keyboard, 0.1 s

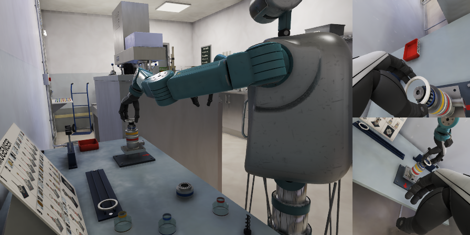R 126 135 1119, 0 100 0, -98 0 -19, 38, tips 14 20 124, 24 73 125, 7 73 125. L -220 194 1079, 0 100 0, 83 0 -56, 51, tips 14 -13 124, 24 -79 125, 7 -79 125. Base. Camera 393, -1 18 98, 100 3 0

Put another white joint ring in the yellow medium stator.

L> f10 x15
